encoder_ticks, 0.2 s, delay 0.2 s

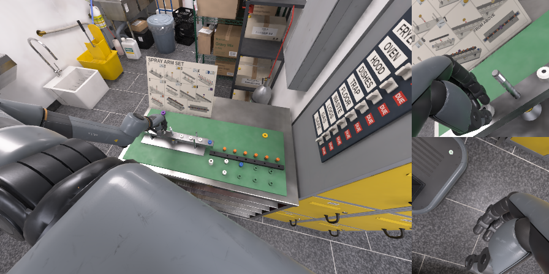R joints -38 12 -8 78 11 -55 -5, 13 -338 702, -78 0 -62, 62 1 -78, 32, tips 17 23 124, 26 71 125, 6 71 124, -15 71 121. L joints -31 93 -28 114 -16 -26 116, 381 454 987, 4 1 -100, -96 -29 -4, 7, tips 17 -35 123, 24 -58 124, 6 -59 125, -13 -40 67. Torso joints 877. Base. Head 31 57. Camera 110 35 1618, 46 27 -84, 51 -86 0
1621,2187,1954,2937,2174,1421,1988,32,17,23,124,26,71,125,6,71,124,-15,71,121,1690,3111,1730,3341,1870,1749,3363,7,17,-35,123,24,-58,124,6,-59,125,-13,-40,67,877,0,0,2048,2395,2700

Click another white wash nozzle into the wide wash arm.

1621,2187,1953,2938,2172,1420,1989,31,17,23,124,26,71,124,6,70,125,-15,71,121,1707,3093,1714,3330,1871,1750,3348,0,18,-42,122,24,-55,124,6,-54,123,-13,-40,63,877,0,0,2048,2395,2700
